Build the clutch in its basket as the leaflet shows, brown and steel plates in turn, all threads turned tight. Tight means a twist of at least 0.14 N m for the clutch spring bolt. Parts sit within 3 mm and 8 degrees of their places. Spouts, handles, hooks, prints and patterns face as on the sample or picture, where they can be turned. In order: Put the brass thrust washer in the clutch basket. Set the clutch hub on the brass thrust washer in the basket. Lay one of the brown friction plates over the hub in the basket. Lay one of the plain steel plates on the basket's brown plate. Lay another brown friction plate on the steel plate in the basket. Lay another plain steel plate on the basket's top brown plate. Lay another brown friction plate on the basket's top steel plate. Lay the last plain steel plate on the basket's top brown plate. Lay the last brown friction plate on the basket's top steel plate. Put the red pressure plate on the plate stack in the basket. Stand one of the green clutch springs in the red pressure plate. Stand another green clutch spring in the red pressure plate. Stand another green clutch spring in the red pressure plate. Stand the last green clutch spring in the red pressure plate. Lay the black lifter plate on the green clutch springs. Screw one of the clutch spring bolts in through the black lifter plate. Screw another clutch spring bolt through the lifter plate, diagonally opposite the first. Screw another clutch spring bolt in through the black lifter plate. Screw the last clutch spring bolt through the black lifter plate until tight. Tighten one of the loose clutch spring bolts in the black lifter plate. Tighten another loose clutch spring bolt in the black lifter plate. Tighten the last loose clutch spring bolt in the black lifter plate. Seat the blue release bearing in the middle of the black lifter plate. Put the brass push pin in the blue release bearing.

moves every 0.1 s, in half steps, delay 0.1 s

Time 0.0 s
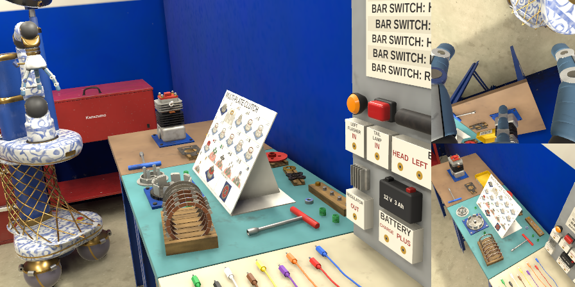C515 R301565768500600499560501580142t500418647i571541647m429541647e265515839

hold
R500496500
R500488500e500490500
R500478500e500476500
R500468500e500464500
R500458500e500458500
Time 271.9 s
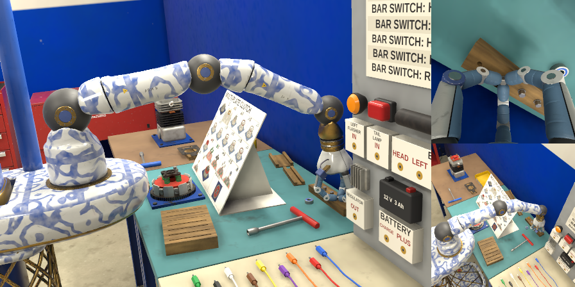C515 R573625551510599503455502589006t500489632i510506632m491506632e491534545

R489466497
R472458490
R451458483
R426466476
R409474469
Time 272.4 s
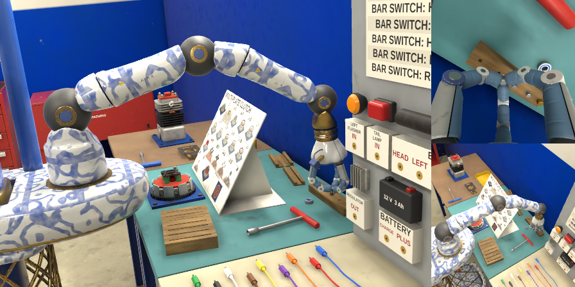C515 R567616549511599503455502589006t500489632i510506632m491506632e487520546

R398480466
R396482466e450416494
R395482469
R395482471
R393482471
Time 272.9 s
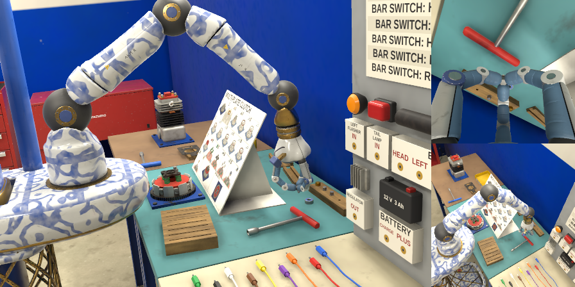C515 R542611541511599503455502589006t500489632i510506632m491506632e474496544

R393482471
R394482473
R394482473
R395484477499498502500
R399484484499494502500
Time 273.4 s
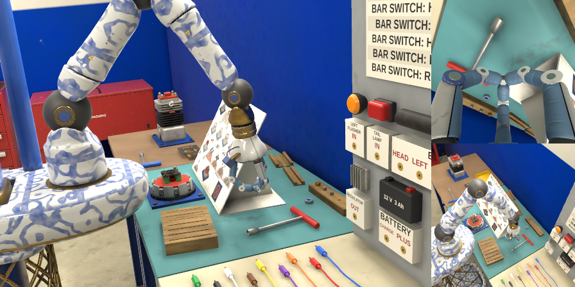C515 R514607534511599503455502589006t500489632i510506632m491506632e459480538

R408486498499484504500i489494491m508495495e446468493
R415490515499472504500e451474498
R424494538499458504500e459480504
R433496554499448504500
R439498568497440505500
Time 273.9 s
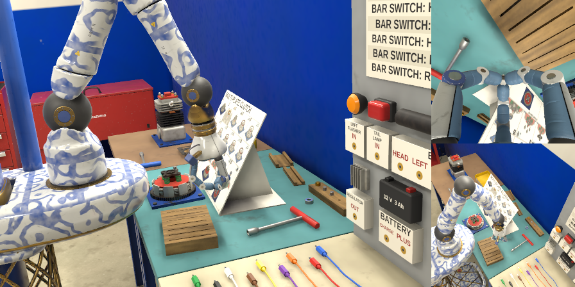C515 R490604536509599504439502579006t500489632i510506632m491506632e445471536

R444500579497434505500
R446500585497430505500
R446502583497430505500
R444502584497430503500
R444500586497430503500
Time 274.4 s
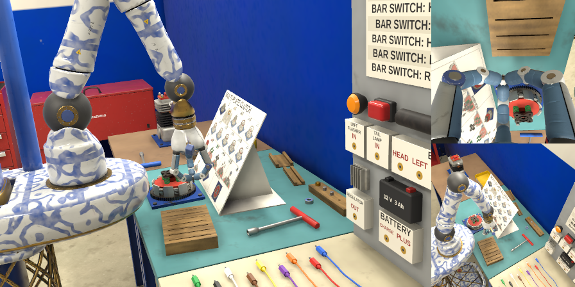C515 R475604556503600504405502531006t500489632i510506632m491506632e439469541

R444500586499430502500
R446500583499430502500
R448502578498434501500
R451504575498438501500
R458508563498448501500
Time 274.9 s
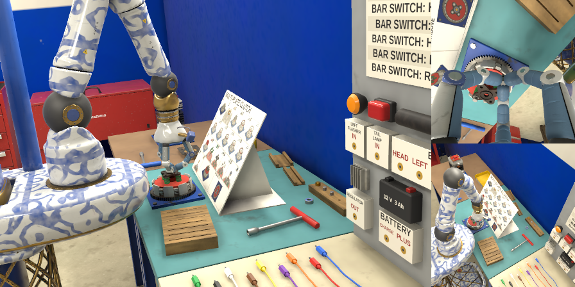C515 R461604577500600501405501469005t500490632i509505631m491506632e435469550

R467510550498460501500
R479508534500474500500e497508526
R487506520500484500500
hold
hold
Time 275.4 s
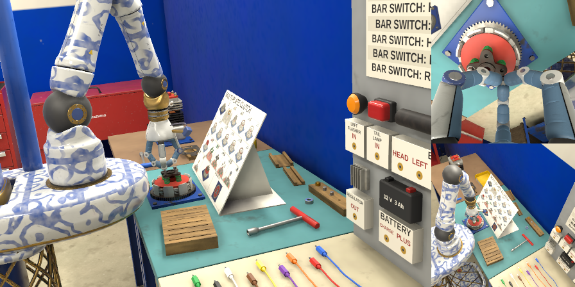C515 R453606589500600499420500440005t500490632i509505631m491506632e435472557

R500500500502500501500
hold
hold
R500502500
R502504499
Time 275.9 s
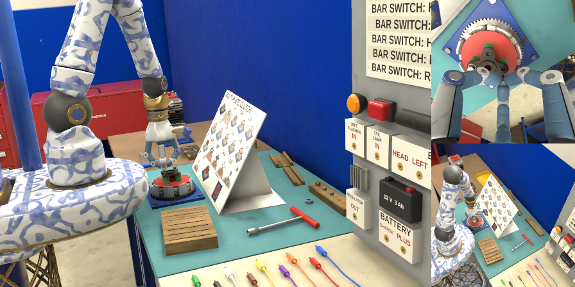C515 R453607589500600500421500439005t500490632i509505631m491506632e435472557

R503508497499500498500
R503512497
R502514499
R504514499
R502510499
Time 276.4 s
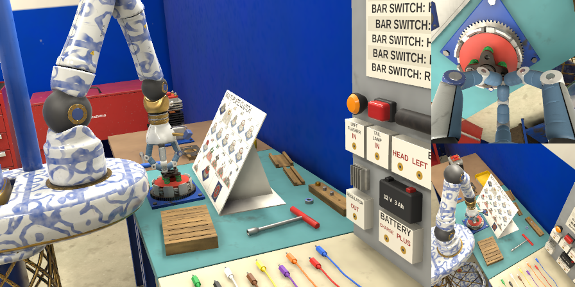C515 R453609589501600500421500439005t500490632i509505631m491506632e437473559

R499506498
hold
R500500500
hold
hold
R500502500
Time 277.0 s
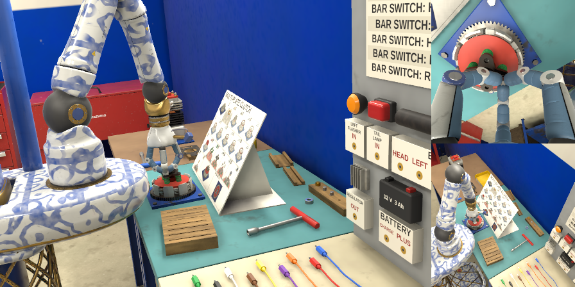C515 R454611589501600500421500439005t500490632i509505631m491506632e438474561

R502502501500504500500
R502502499500522500500
R500500500500544500500
R500500500500574500500
R500500500500596500500
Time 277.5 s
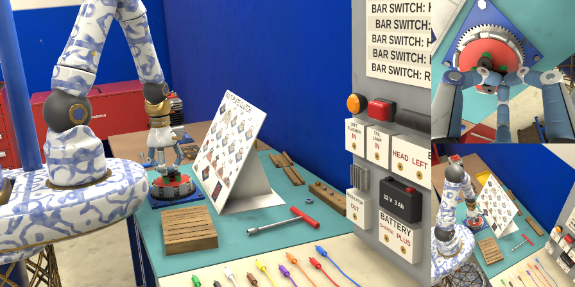C515 R454611589500600500410500457005t500490632i509505631m491506632e437474562

R500500500499608498500
R502500499499610498500
R502500499499608498500e475500520
R502500499502608499500
R500500500502608499500
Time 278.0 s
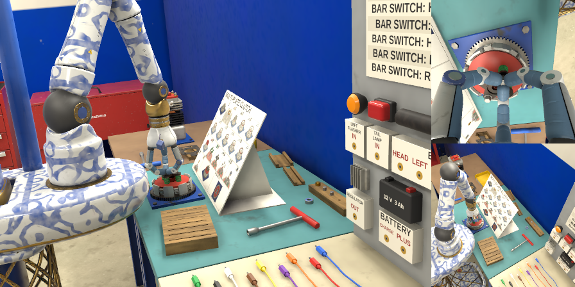C515 R454611589501600500413501550005t500490632i509505631m491506632e432474566

R500500500500608500500
R500500500500610500500e471504523
R502500499499610498500
R502498499499610498500
R502498499500608500500
